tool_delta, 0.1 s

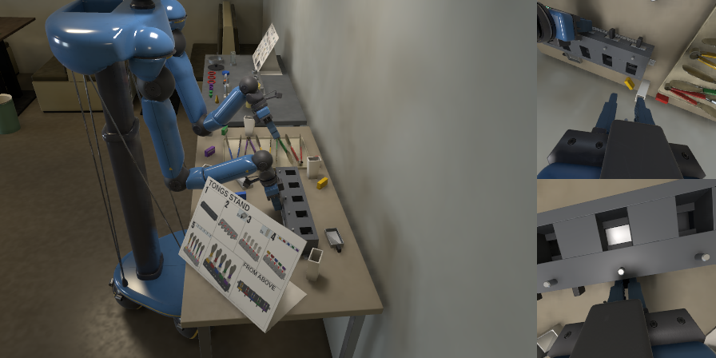R 72 947 1146, 29 96 3, 10 0 -99, 11. L 58 752 1367, 51 83 -22, -5 29 96, 33. Base. Camera 992, 2 58 81, 100 -4 0

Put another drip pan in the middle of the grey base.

R502500501500501500522 L499500501 B500500500
